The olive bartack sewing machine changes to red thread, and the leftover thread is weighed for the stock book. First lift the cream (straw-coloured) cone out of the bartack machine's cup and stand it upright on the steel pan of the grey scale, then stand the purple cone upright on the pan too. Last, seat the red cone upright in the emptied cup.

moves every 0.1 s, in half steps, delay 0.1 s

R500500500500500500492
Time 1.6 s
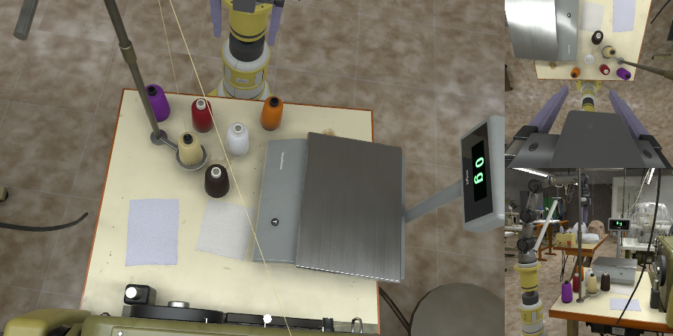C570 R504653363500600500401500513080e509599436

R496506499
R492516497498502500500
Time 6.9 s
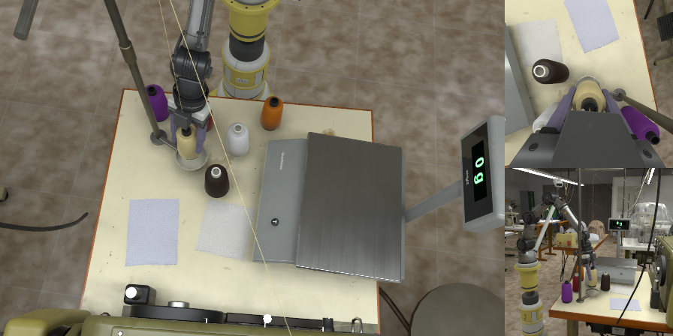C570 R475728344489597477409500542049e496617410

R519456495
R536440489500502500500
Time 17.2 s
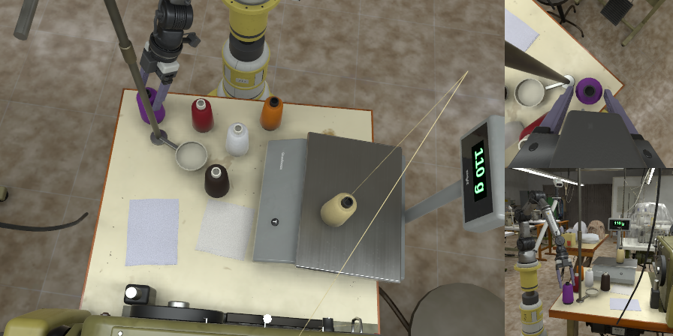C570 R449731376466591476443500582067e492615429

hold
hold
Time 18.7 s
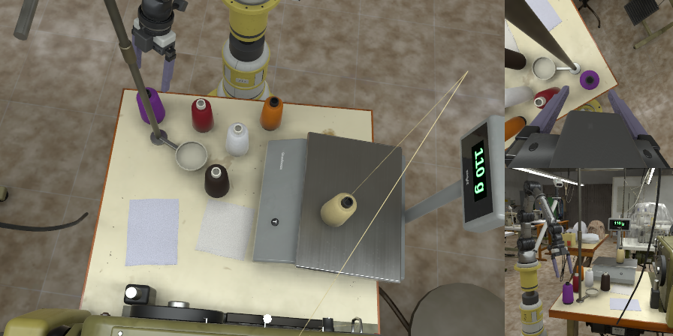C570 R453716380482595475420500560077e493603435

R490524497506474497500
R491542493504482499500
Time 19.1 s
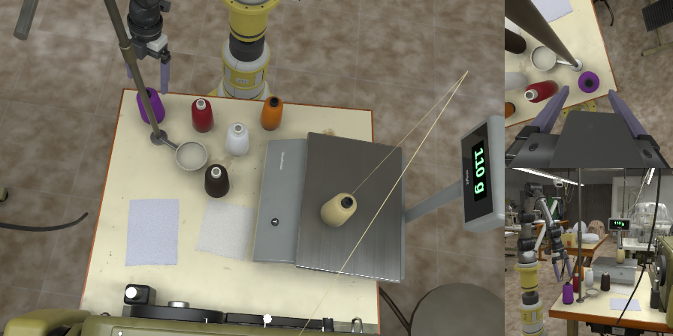C570 R451722379489597477410500544077e487606431

R492568483
R494556485e469530457
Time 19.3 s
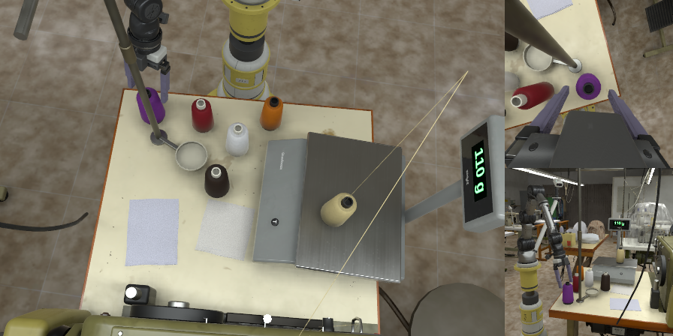C570 R449730377489597477409500542077e482610425

R495544489e474524466
R497530494
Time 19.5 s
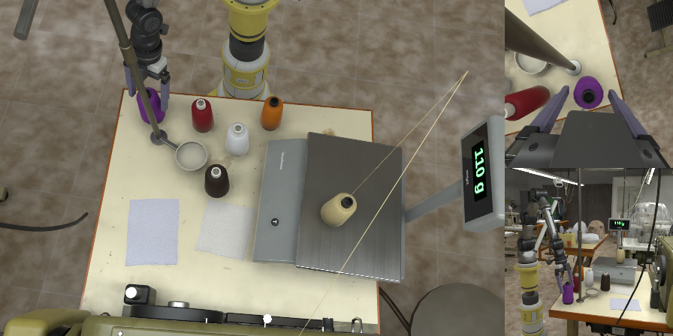C570 R449737376489597477409500542077e479614420

R499518496
R498510498
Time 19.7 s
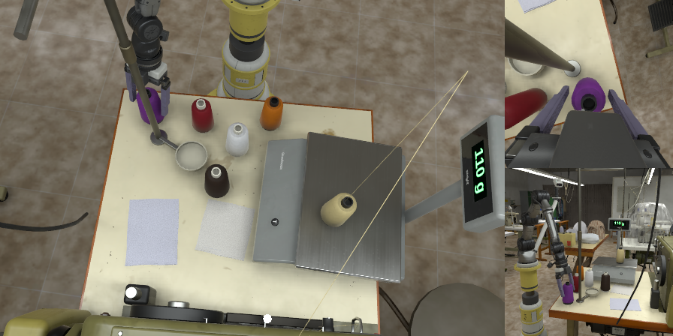C570 R448740375489597477409500542077e477616417

hold
R500500500
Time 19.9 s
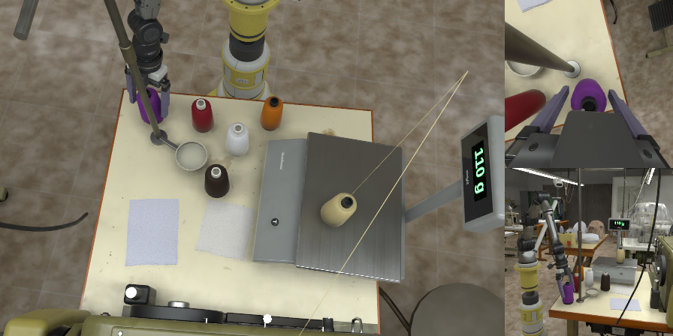C570 R448742375489597477409500542077e476617417

R500500500500500500460
R500500500500500500460
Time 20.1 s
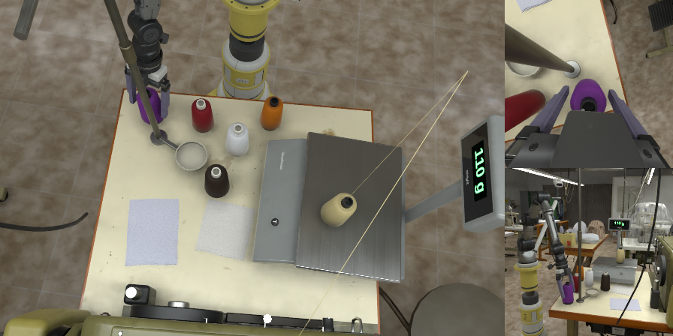C570 R448742375489597477409500542077e476617417

R500500500500500500460
R500500500500500500460
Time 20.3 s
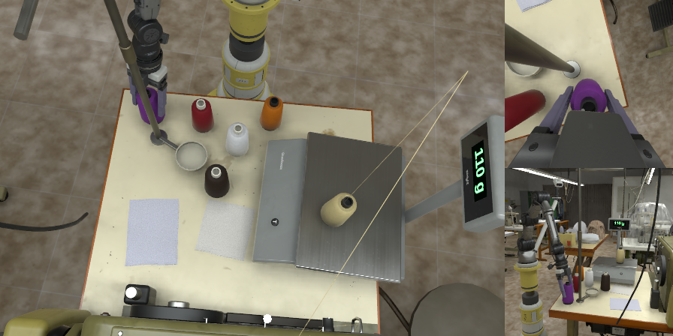C570 R448742374489597477409500542057e476617417

R500500500500500500490
R500494500500500500490
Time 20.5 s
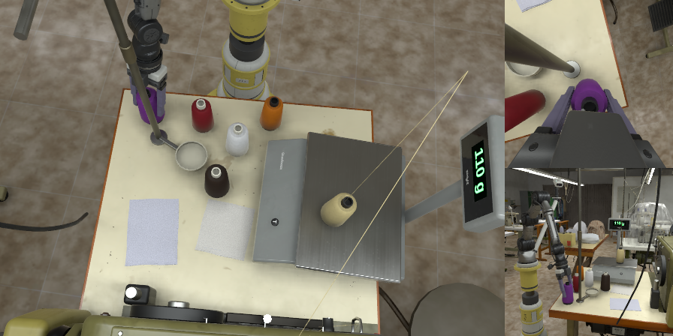C570 R448742375489597477409500542056e476617417

R500484500500500500490
R500468500
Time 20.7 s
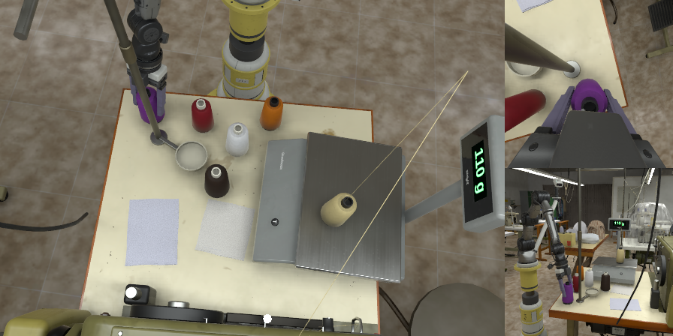C570 R448741375489597477409500542056e477617417

R500456500
R500456500
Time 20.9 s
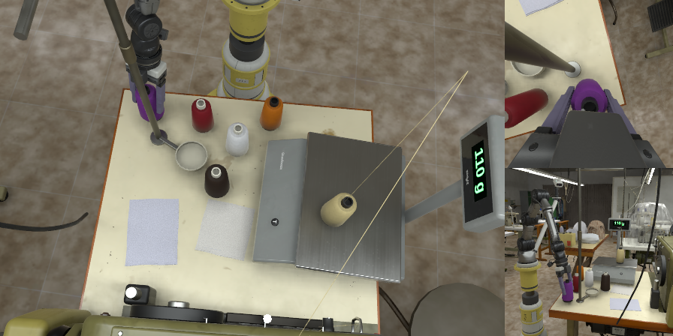C570 R448737375489597477409500542056e478615418

R500468500
R500482500
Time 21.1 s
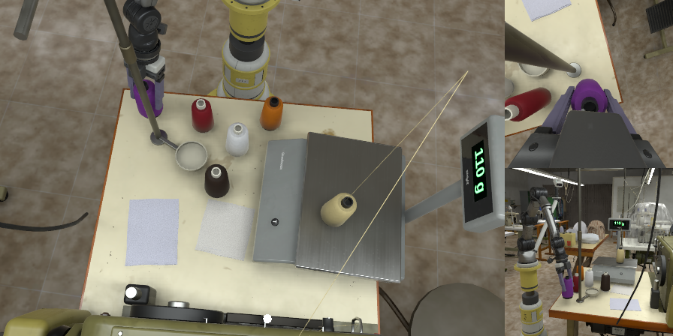C570 R448733375489597477409500542056e480612421

hold
hold
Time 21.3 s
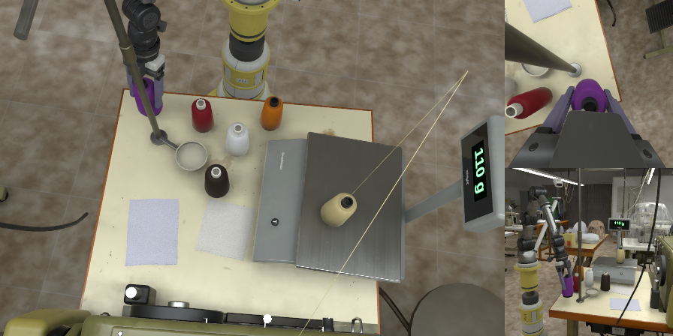C570 R448731375489597477409500542056e481611422

R500498500
R502488500
R504474499
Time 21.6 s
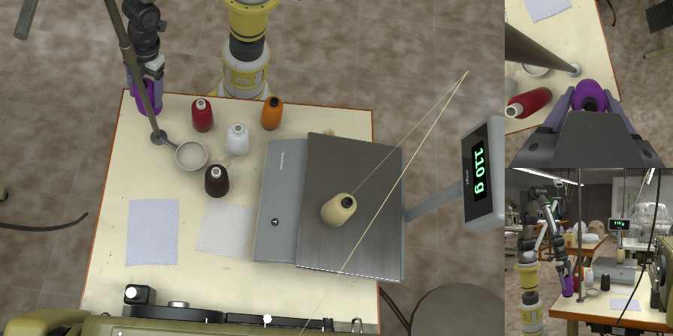C570 R448731375489597477409500542056e481611422

R518454498
R535436497500502500500
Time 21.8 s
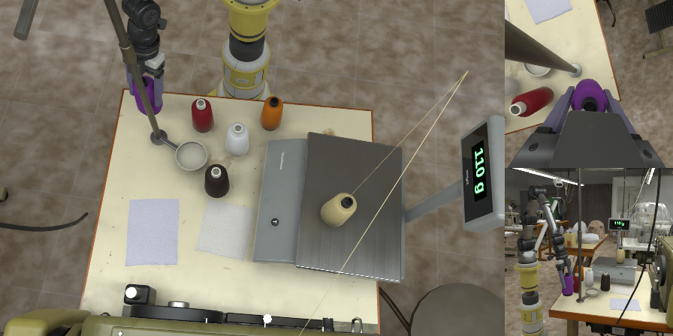C570 R449728374489597477409500542056e482609424

R556430488
R573436480500502498500
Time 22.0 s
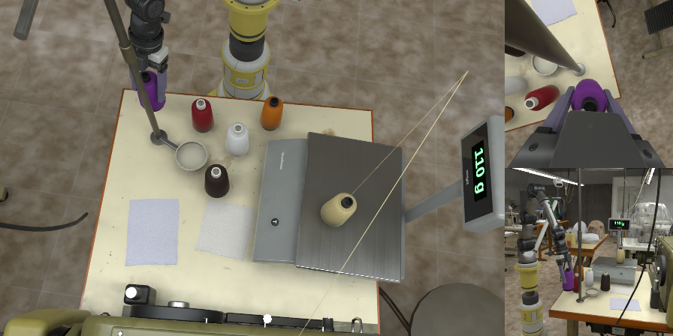C570 R452721374488597477410500543056e487606428

R583444469500502498500
R586452461
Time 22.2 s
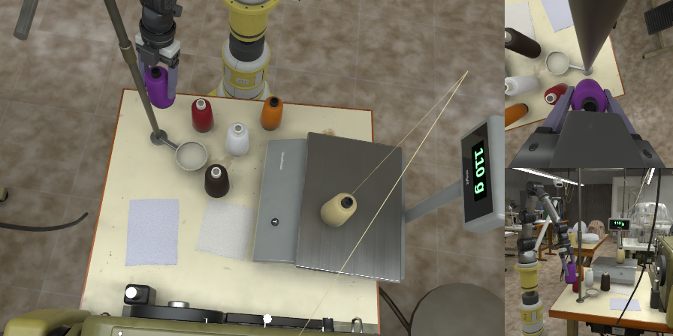C570 R460714372488597477410500544056e494603432

R587462455500502500500
R589470454
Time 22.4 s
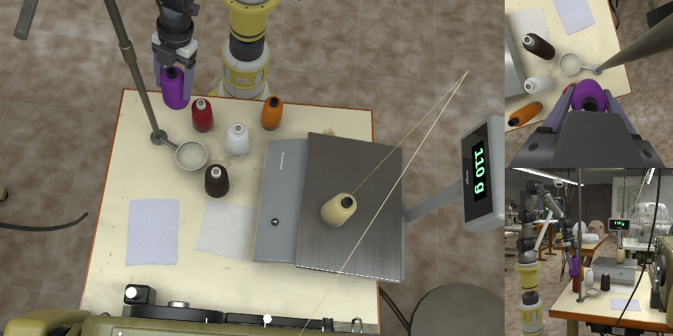C570 R470709368488597477410499544056e499601434

R593478452498502498500
R593484452498504498500
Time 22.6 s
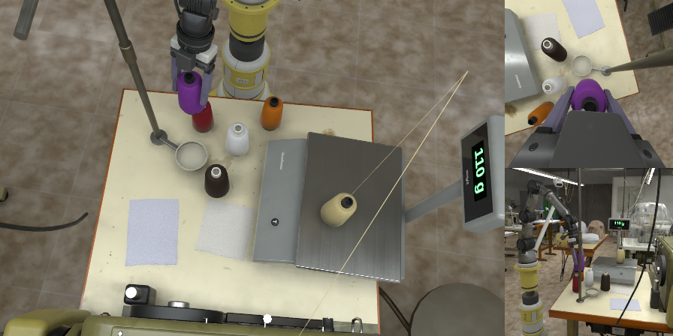C570 R479706363488597477411499545056e503601433

R593486452
R595488452
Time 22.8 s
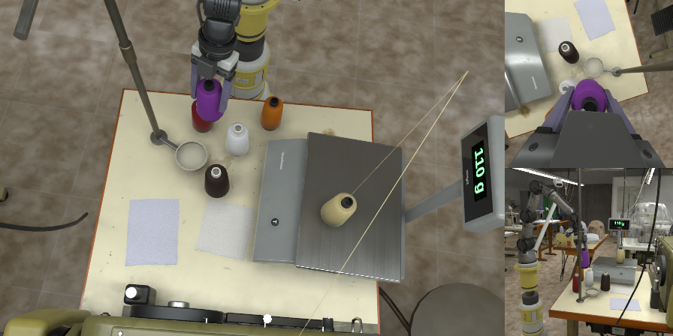C570 R490704358488597477411500546056e506601431

R595492452500502498500
R593494452
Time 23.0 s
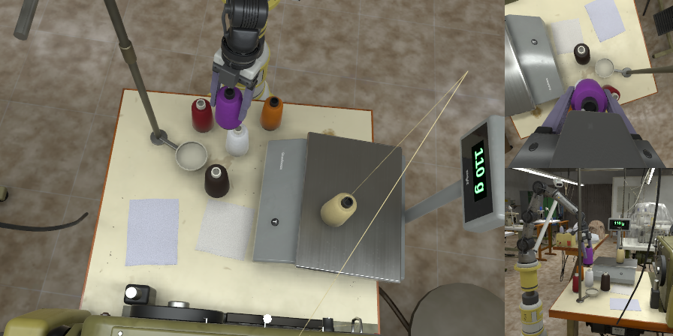C570 R500702353488597477411500546056e509602428

R593494452500502500500
R593494452
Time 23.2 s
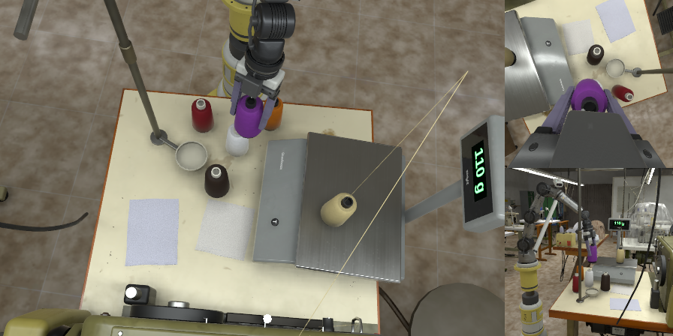C570 R511702348488597478412500547056e513604424

R593496452498502500500
R593500452498502498500
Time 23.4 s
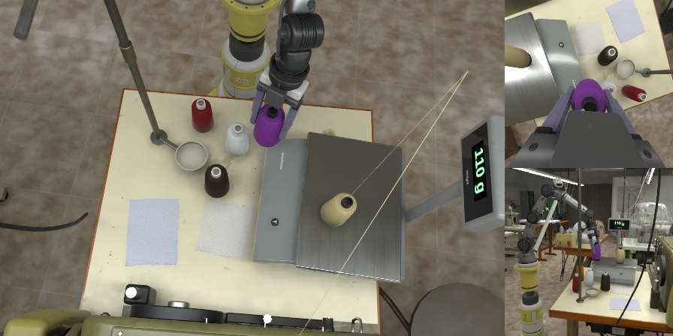C570 R521701342487597478412499548056e518606419

R593504452500502498500
R591508454
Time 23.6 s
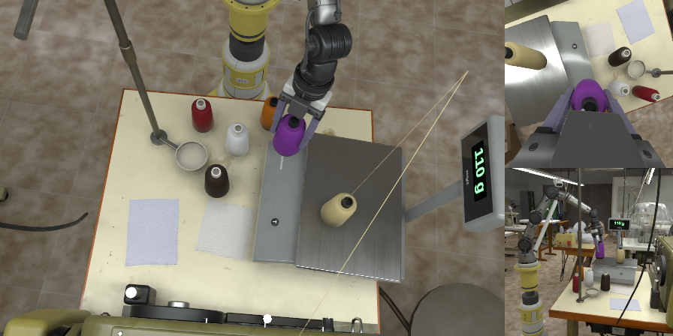C570 R531701337487597477413500549056e522609415

R580516460
R567528467498502500500
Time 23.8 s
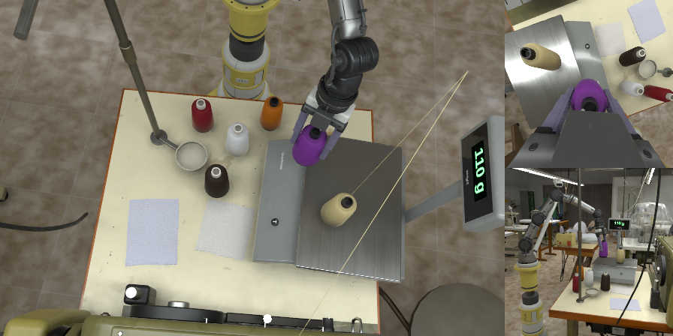C570 R542702332487597478413499550056e528613409

R543540478
R522548487
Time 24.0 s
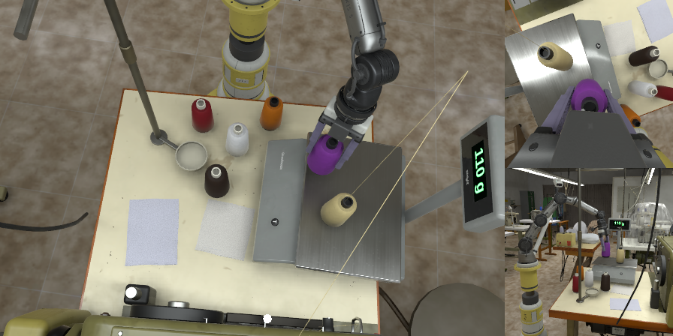C570 R549705329487597478413500550056e532617405

R509546495
R502538498
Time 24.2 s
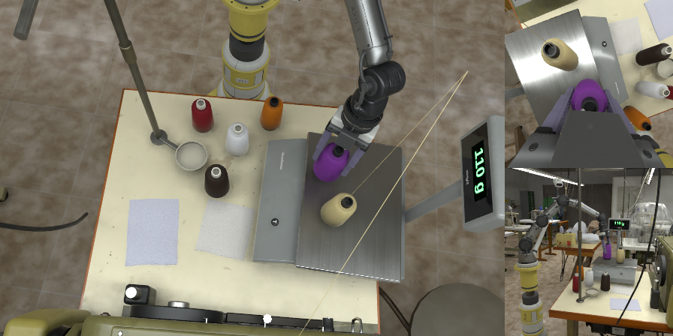C570 R552710327487597478414500550056e534620403

R500524500
R498514502
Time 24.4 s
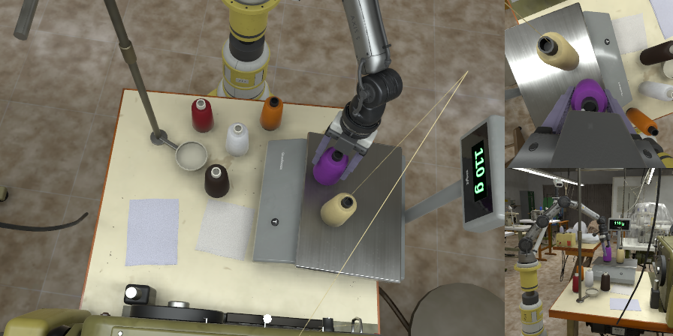C570 R552715327487597477414500550056e535622401

R500506500
hold
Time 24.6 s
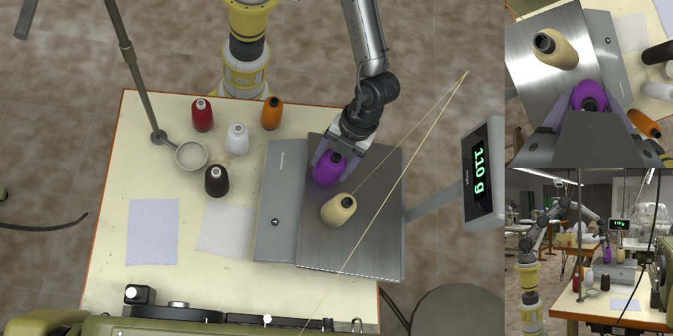C570 R552716327487596477414500550056e535622401

hold
R500504500500500498521
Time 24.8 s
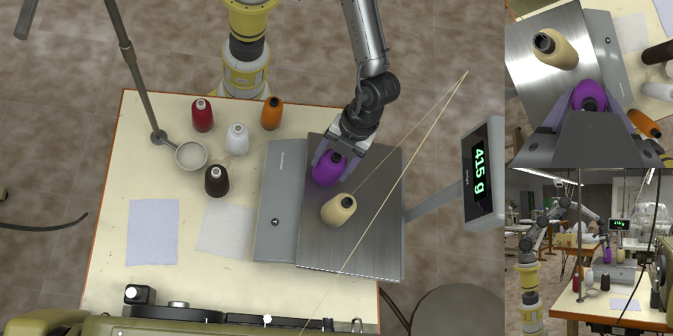C570 R552716327487596477414500550056e535622401

hold
hold
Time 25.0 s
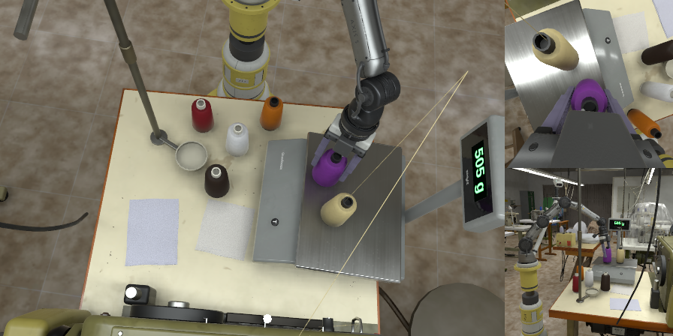C570 R552716327487597478414500550060e535622401

hold
R500494502
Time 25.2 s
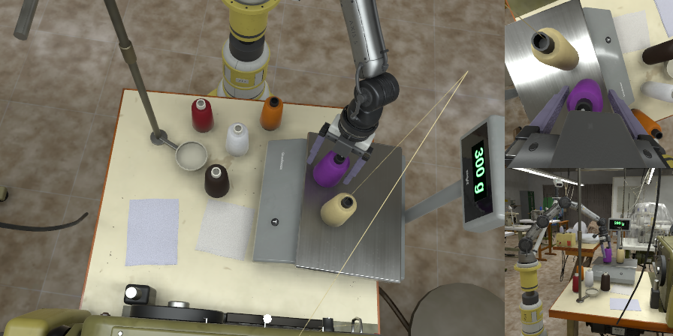C570 R552717327487597478414500550077e535623401

R501484504
R505464509
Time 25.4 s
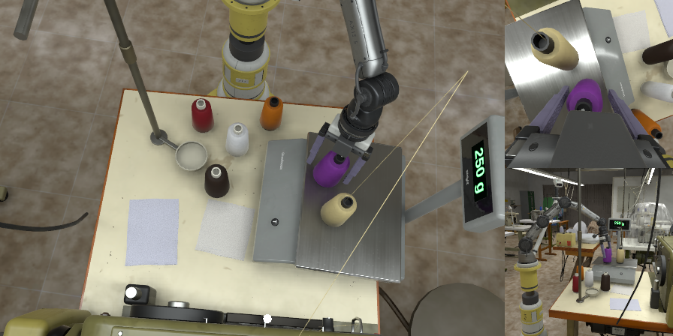C570 R552716327487597478414500550077e535622401

R508442513
R510428517500500502500
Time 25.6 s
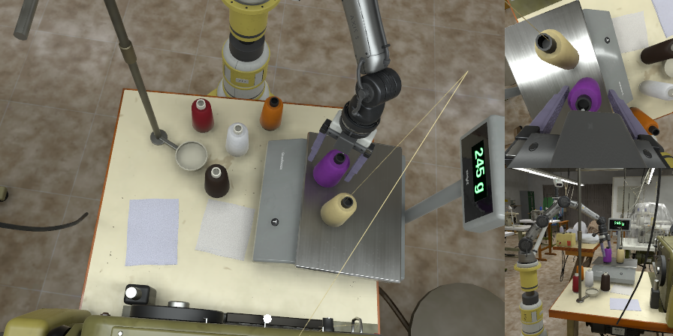C570 R553713328487597478414500550077e535621402

R509428523500504502500
R500440530498508502500
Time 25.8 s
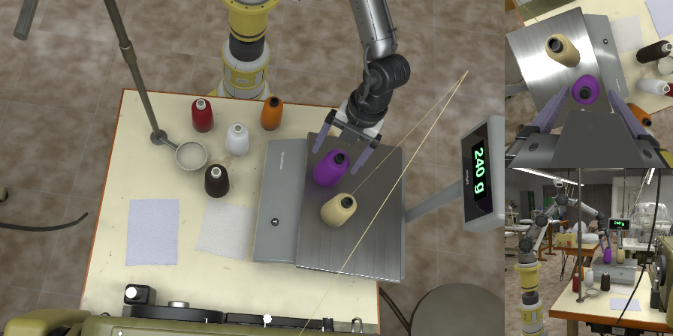C570 R554705330487597477414500550077e534618406

R481458538496510501500
R455480548495512503500
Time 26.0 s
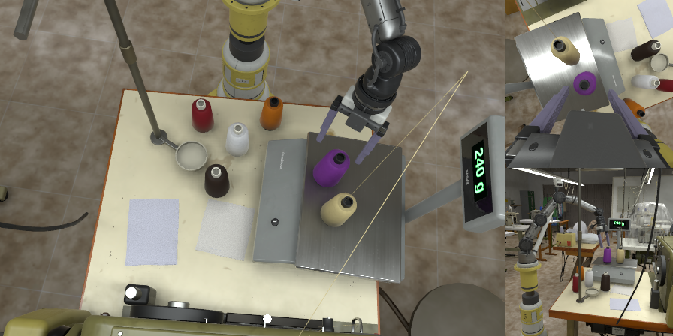C570 R554698333486596477415500553077e534614410

R434496556495514503500
R421508558495514503500
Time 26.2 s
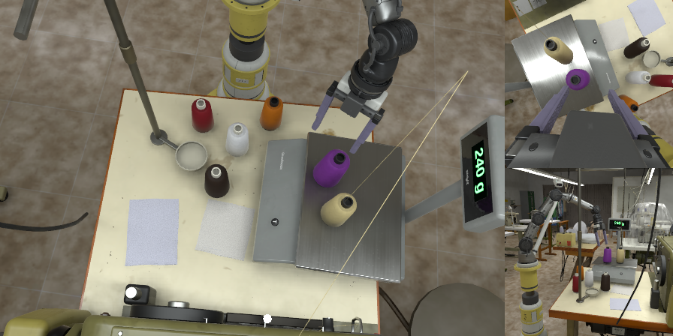C570 R550695338484596476417500556077e531610415

R415516559497516504500
R413520557497516504500
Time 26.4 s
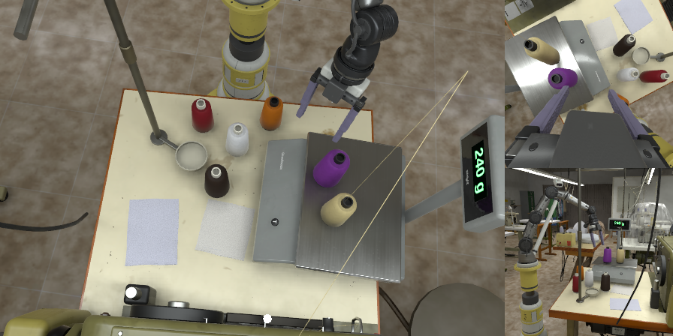C570 R541696344481595475421501561077e527606421

R413522557495516505500
R415524557495516505494
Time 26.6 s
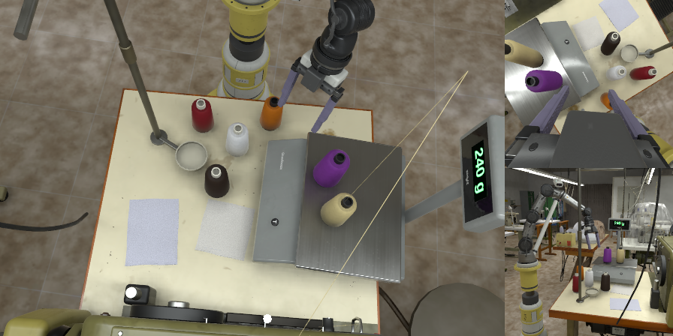C570 R531698351479594475424501565077e523604426

R416524555497514506500
R414526555497514506500
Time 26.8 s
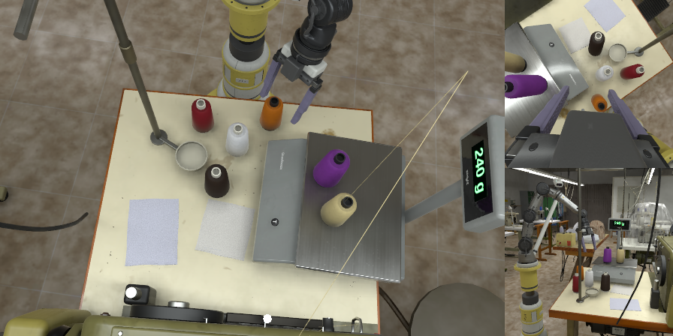C570 R522701357476593474429501570071e519602431

R414528553497516506500e477488523
R417530549497514504500
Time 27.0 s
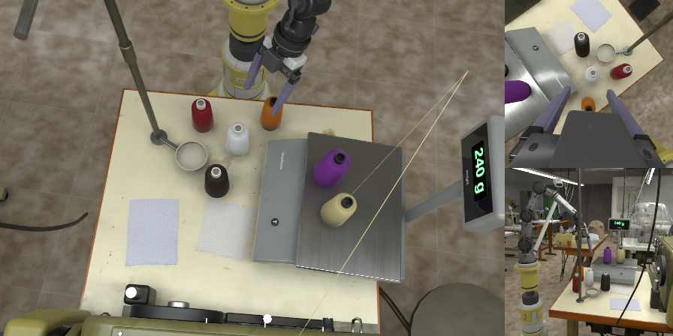C570 R512704363472593474432500574071e516601435

R421534546497514504500
R430536539497512504500
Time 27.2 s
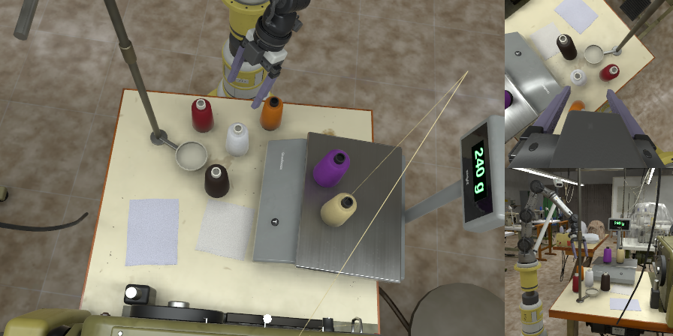C570 R503707368470592475436500577071e514600437

R442538528497508504500
R453536516499506504500
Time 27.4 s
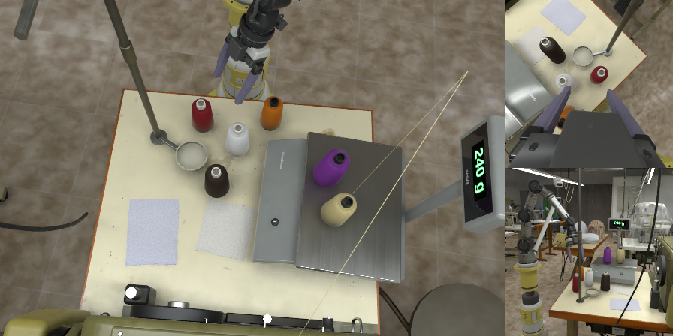C570 R495711373468591475440500580071e512600437

R467534506500504502500
R480528499
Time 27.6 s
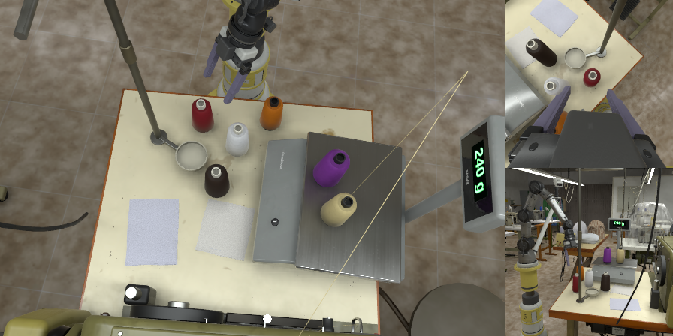C570 R490715375466591476442500581071e510601435

R490520499
R496512497
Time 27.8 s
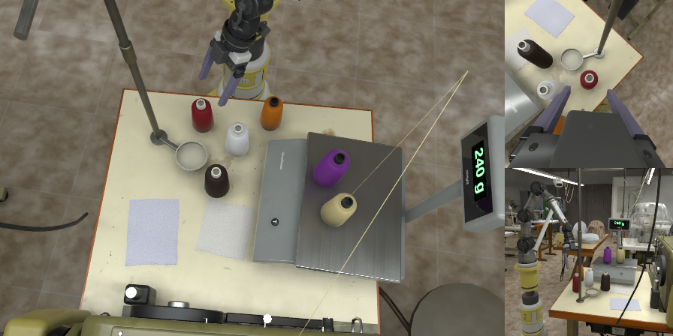C570 R487719375466591476443500582071e510602432

R498504498
hold
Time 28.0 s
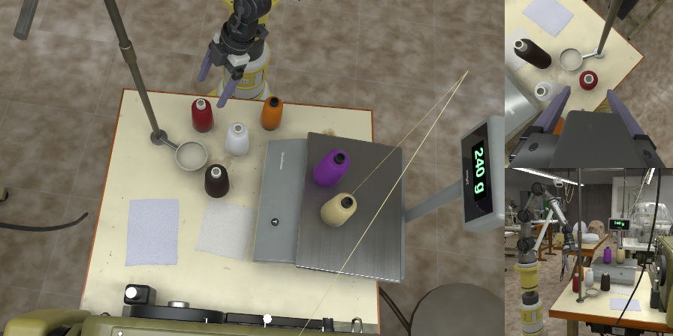C570 R487720374466591476443500582071e509603431

hold
hold
R497508495
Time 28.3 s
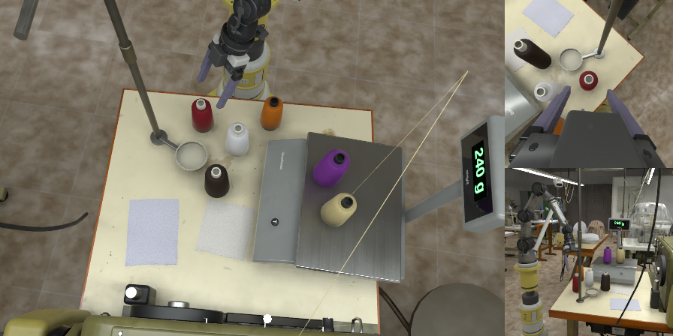C570 R487720374466591476443500582071e509603431

R491522493
R485542490
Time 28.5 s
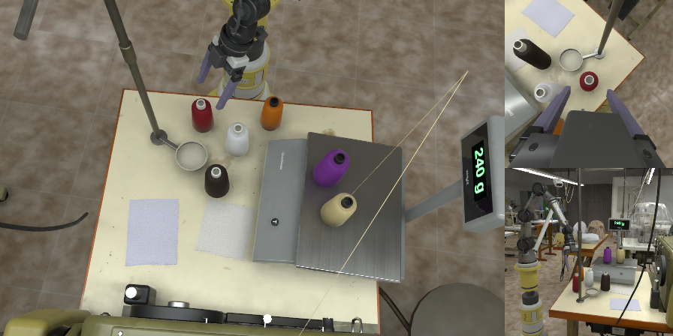C570 R486721374466591476442500582071e509604430

R480556485
R478562483
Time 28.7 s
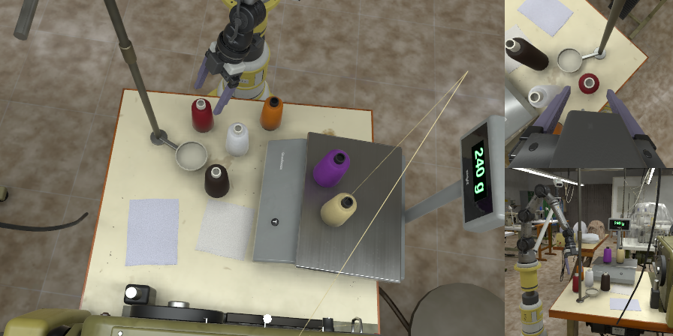C570 R484727372466591476443500582071e508606426

R478558485e485542449
R482548487
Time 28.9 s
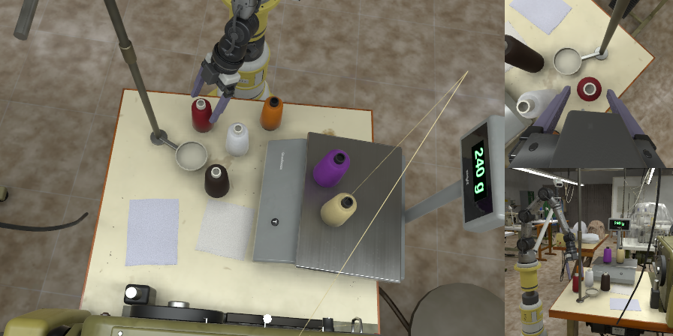C570 R482734370466591476443500582071e507611421

R485536490
R491524493
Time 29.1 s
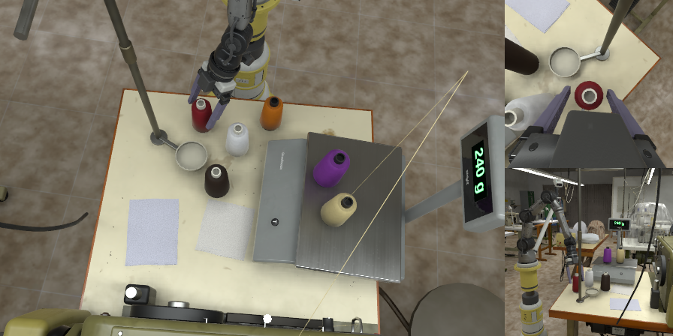C570 R480739369466591476443500582071e505615416

R495514495
hold
